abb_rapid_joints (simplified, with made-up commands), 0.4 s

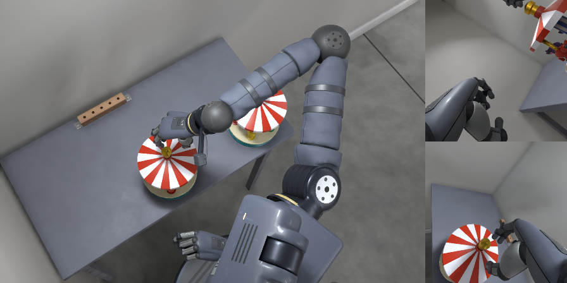R joints 122 58 -115 138 72 -57 59, 417 -141 1059, 0 0 -100, 88 47 0, 45, tips 13 18 124, 24 78 125, 6 77 125, -10 41 60, -22 40 55. L joints -21 -2 -75 112 -115 -105 57, 240 44 931, 51 61 -60, -63 -21 -75, 25, tips 16 -19 107, 17 -75 107, 6 -43 74, -10 -40 66, -21 -39 59. Torso joints 710. Base. Camera 104 154 2216, 19 -30 -94, -77 -63 4
T_ROB_R: MoveAbsJ [122.0,58.2,-114.8,138.2,71.6,-56.9,59.2], v10, fine, tool0;
T_ROB_R: g_MoveTo 44.5;
T_ROB_R: Set_thumb [12.9,18.3,124.2];
T_ROB_R: Set_index [24.3,78.5,125.5];
T_ROB_R: Set_middle [6.1,77.2,125.1];
T_ROB_R: Set_ring [-9.9,40.8,60.1];
T_ROB_R: Set_little [-22.0,39.9,54.5];
T_ROB_L: MoveAbsJ [-21.3,-1.7,-75.0,112.3,-114.8,-104.9,56.6], v10, fine, tool0;
T_ROB_L: g_MoveTo 25.1;
T_ROB_L: Set_thumb [16.1,-18.8,106.8];
T_ROB_L: Set_index [16.6,-74.5,107.4];
T_ROB_L: Set_middle [6.2,-43.4,74.1];
T_ROB_L: Set_ring [-9.7,-40.3,65.7];
T_ROB_L: Set_little [-21.5,-39.3,59.5];
Set_torso [709.7];
Set_base [0.0,0.0,0.0];

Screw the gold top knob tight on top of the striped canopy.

T_ROB_R: MoveAbsJ [130.7,75.7,-115.4,141.7,83.7,-62.1,41.5], v200, fine, tool0;
T_ROB_R: g_MoveTo 45.9;
T_ROB_R: Set_thumb [14.3,16.4,124.4];
T_ROB_R: Set_index [24.6,78.5,125.5];
T_ROB_R: Set_middle [6.1,76.9,125.0];
T_ROB_R: Set_ring [-9.9,41.4,64.4];
T_ROB_R: Set_little [-20.9,38.8,58.5];
T_ROB_L: MoveAbsJ [-21.2,-1.6,-75.0,112.4,-114.7,-104.9,56.6], v10, fine, tool0;
T_ROB_L: g_MoveTo 25.0;
T_ROB_L: Set_thumb [16.1,-19.6,106.8];
T_ROB_L: Set_index [16.6,-74.4,107.3];
T_ROB_L: Set_middle [6.2,-43.6,73.6];
T_ROB_L: Set_ring [-9.7,-40.5,65.7];
T_ROB_L: Set_little [-21.3,-39.3,59.5];
Set_base [0.2,0.0,0.0];
